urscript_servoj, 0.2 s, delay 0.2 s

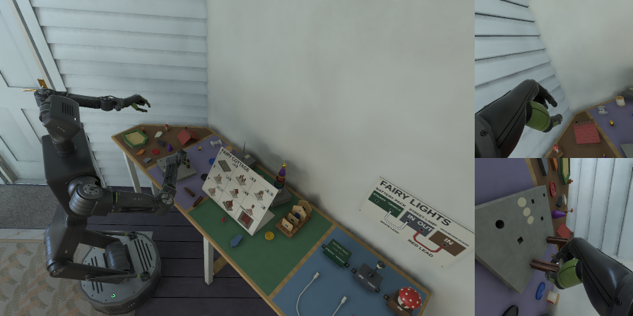R joints 57 7 -77 75 39 -36 -40, 573 122 879, 70 5 -71, -10 99 -4, 5, tips 16 33 124, 16 61 125, 6 45 62, -10 43 56, -22 42 51. L joints 76 109 -84 132 10 -27 100, 447 411 1128, 66 -13 -74, -74 -27 -61, 8, tips 15 -30 124, 15 -63 126, 6 -44 74, -10 -40 66, -21 -39 60. Torso joints 464. Base. Camera 188 -1026 2102, 39 60 -70, 87 -49 7
servoj([0.9895, 0.1285, -1.3421, 1.3032, 0.6810, -0.6335, -0.6935]) # right
rq_move(241) # right
set_thumb([0.016, 0.033, 0.124]) # right
set_index([0.016, 0.061, 0.125]) # right
set_middle([0.006, 0.045, 0.062]) # right
set_ring([-0.010, 0.043, 0.056]) # right
set_little([-0.022, 0.042, 0.051]) # right
servoj([1.3282, 1.9041, -1.4643, 2.3102, 0.1716, -0.4696, 1.7540]) # left
rq_move(234) # left
set_thumb([0.015, -0.030, 0.124]) # left
set_index([0.015, -0.063, 0.126]) # left
set_middle([0.006, -0.044, 0.074]) # left
set_ring([-0.010, -0.040, 0.066]) # left
set_little([-0.021, -0.039, 0.060]) # left
set_torso([0.464])
set_base([0.000, 0.000, 0.0000])

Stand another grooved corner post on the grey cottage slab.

servoj([0.9893, 0.1259, -1.3424, 1.3001, 0.6802, -0.6328, -0.6936]) # right
rq_move(227) # right
set_thumb([0.016, 0.028, 0.124]) # right
set_index([0.016, 0.065, 0.125]) # right
set_middle([0.006, 0.045, 0.063]) # right
set_little([-0.021, 0.041, 0.052]) # right
rq_move(233) # left
set_index([0.015, -0.063, 0.125]) # left
set_middle([0.006, -0.043, 0.074]) # left
set_ring([-0.010, -0.040, 0.067]) # left
set_little([-0.021, -0.039, 0.059]) # left
set_base([0.000, 0.000, -0.0001])
